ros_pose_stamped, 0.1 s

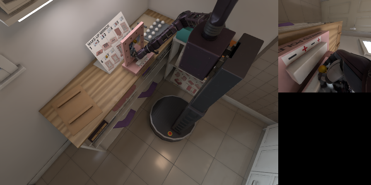R 503 -36 875, 75 -8 -66, -2 99 -14, 9, tips 12 23 104, 13 54 104, 6 36 58, -8 34 52, -18 33 47. Base. Camera -22 556 1817, 29 -32 -90, -79 -61 -4
pose: {position: {x: 0.5034, y: -0.0356, z: 0.8746}, orientation: {x: -0.035, y: 0.911, z: -0.059, w: 0.407}}
gripper: {position: 0.0094}
thumb: {thumb_x: 0.0123, thumb_y: 0.0232, thumb_z: 0.1040}
index: {index_x: 0.0127, index_y: 0.0541, index_z: 0.1043}
middle: {middle_x: 0.0057, middle_y: 0.0363, middle_z: 0.0584}
ring: {ring_x: -0.0079, ring_y: 0.0336, ring_z: 0.0518}
little: {little_x: -0.0175, little_y: 0.0334, little_z: 0.0470}
base: {forward: 0.0000, left: 0.0000, turn_left: 0.000}

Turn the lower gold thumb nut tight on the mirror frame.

pose: {position: {x: 0.5038, y: -0.0360, z: 0.8755}, orientation: {x: 0.043, y: 0.905, z: 0.126, w: 0.405}}
gripper: {position: 0.0000}
thumb: {thumb_x: 0.0143, thumb_y: 0.0412, thumb_z: 0.0979}
index: {index_x: 0.0157, index_y: 0.0381, index_z: 0.0983}
middle: {middle_x: 0.0057, middle_y: 0.0363, middle_z: 0.0554}
ring: {ring_x: -0.0079, ring_y: 0.0336, ring_z: 0.0503}
little: {little_x: -0.0175, little_y: 0.0334, little_z: 0.0450}
base: {forward: 0.0000, left: 0.0002, turn_left: 0.000}
